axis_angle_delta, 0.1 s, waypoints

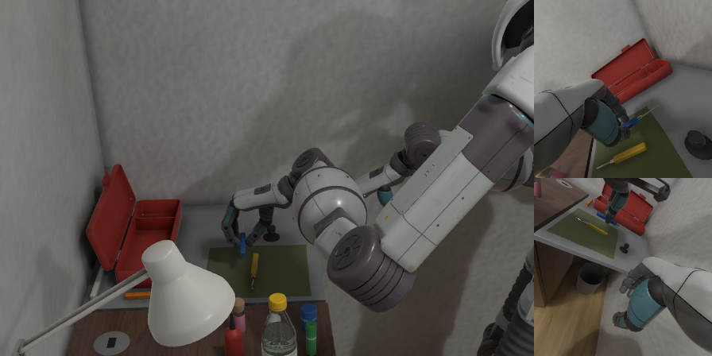R 398 -102 34, 0 0 -100, 99 11 0, 46, tips 21 25 153, 30 92 154, 6 91 154. L 650 102 70, 26 10 -96, -90 -34 -27, 8, tips 21 -41 153, 30 -70 154, 5 -70 154. Base. Camera 1 1491 1043, 34 -81 -47, -93 -37 -4

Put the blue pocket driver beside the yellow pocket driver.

right position: -0.1 0.0 0.0; rotation: -0.97 0.18 -0.16 0.1; gripper: 4.6; thumb: 0.0 0.0 0.0; index: 0.0 0.0 0.0; middle: 0.0 0.0 0.0
left position: -5.5 2.3 -1.0; rotation: 0.38 -0.92 0.13 6.1; gripper: 0.0; thumb: 0.1 -1.3 -0.4; index: 0.0 0.9 -0.3; middle: 0.0 0.4 -0.2
base: 0.0 0.0 0.0
